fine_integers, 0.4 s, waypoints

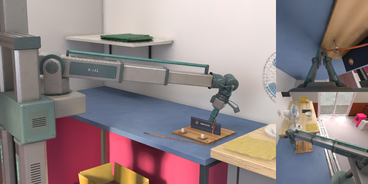R 778 -307 36, -16 35 -92, -91 -42 0, 3. Base. Camera -646 -1676 622, 56 80 -22, 82 -57 0
77752,-30652,3608,-24330,15546,4900,294,0,0,0

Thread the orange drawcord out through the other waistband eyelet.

75877,-27266,4845,-26838,11735,5511,2,-23,24,-6
